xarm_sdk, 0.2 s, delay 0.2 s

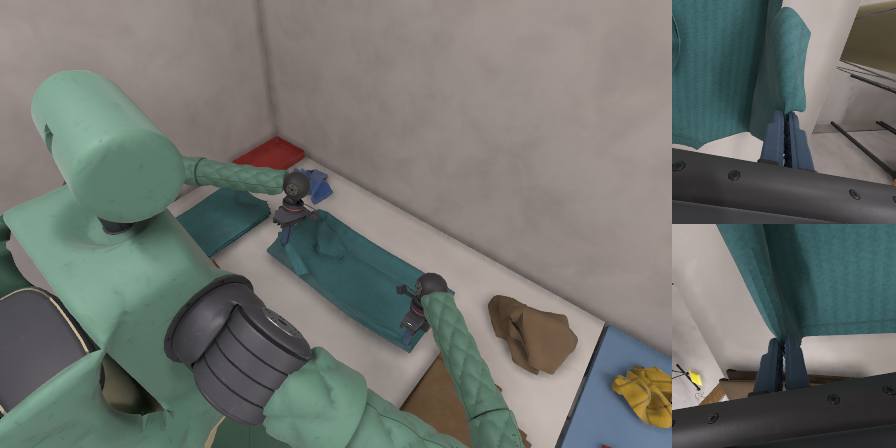R 517 -299 71, -34 0 -94, 94 0 -34, 5. L 498 203 169, -37 -1 -93, -93 0 37, 4. Base. Camera -3 -470 1124, 51 45 -73, 66 -75 0
right.set_servo_cartesian([516.7, -298.9, 71.3, -159.9, 0.1, 89.9])
right.set_gripper_position(39)
left.set_servo_cartesian([497.9, 203.1, 169.2, 158.0, -0.3, -90.0])
left.set_gripper_position(29)
base.move(0.0, 0.0, 0.0)

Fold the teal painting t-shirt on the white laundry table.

right.set_servo_cartesian([545.9, -298.6, 72.7, -152.5, 0.0, 89.9])
right.set_gripper_position(50)
left.set_servo_cartesian([574.0, 203.4, 168.3, 150.8, -0.2, -90.0])
left.set_gripper_position(40)
base.move(0.1, -0.2, 0.0)
